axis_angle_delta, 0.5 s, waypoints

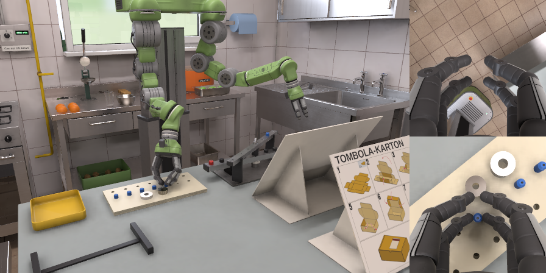R 507 -410 40, 32 -38 -87, -76 -65 1, 7, tips 18 -12 147, 18 11 147, -18 14 147, -18 -15 147. L 499 408 139, 24 24 -94, 71 -70 1, 17, tips 18 16 146, 18 -17 147, -18 -16 147, -18 17 147. Base. Camera 1433 -992 554, -73 61 -31, 64 77 -1

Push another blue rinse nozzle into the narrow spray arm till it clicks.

right position: 0.0 0.0 -0.3; gripper: 0.1; thumb: 0.0 0.8 -0.3; index: 0.0 -1.2 -0.4; middle: 0.0 -1.1 -0.3; ring: 0.0 1.1 -0.4
left position: 0.0 0.1 0.0; gripper: 1.6; thumb: 0.0 0.0 0.0; index: 0.0 0.0 0.0; middle: 0.0 -0.1 0.0; ring: 0.0 0.0 0.0
base: 0.0 0.0 0.0
